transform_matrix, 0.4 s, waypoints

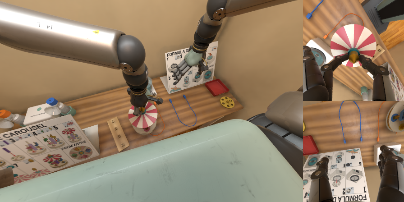R 458 -323 267, 0 0 -100, 0 100 0, 126, tips 0 -75 145, 23 74 147, 0 74 147, -23 74 147. L 351 -36 216, -1 0 -100, -77 64 1, 23, tips 0 21 145, 23 -101 130, 0 -19 147, -23 -100 131. Base. Camera 120 -20 667, 50 -14 -86, -27 -96 0
right matrix: -1.000 0.000 -0.002 0.458 0.000 1.000 0.002 -0.323 0.002 0.002 -1.000 0.267; gripper: 0.126; thumb: 0.000 -0.075 0.145; index: 0.023 0.074 0.147; middle: 0.000 0.074 0.147; ring: -0.023 0.074 0.147
left matrix: -0.640 -0.768 -0.011 0.351 -0.768 0.640 0.002 -0.036 0.005 0.010 -1.000 0.216; gripper: 0.023; thumb: 0.000 0.021 0.145; index: 0.023 -0.101 0.130; middle: 0.000 -0.019 0.147; ring: -0.023 -0.100 0.131
base: 0.000 0.000 0.000

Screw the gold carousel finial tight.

left matrix: -0.640 -0.769 -0.010 0.351 -0.769 0.640 0.002 -0.036 0.005 0.009 -1.000 0.216; gripper: 0.004; thumb: 0.000 -0.008 0.130; index: 0.023 -0.092 0.137; middle: 0.000 0.022 0.122; ring: -0.023 -0.092 0.137
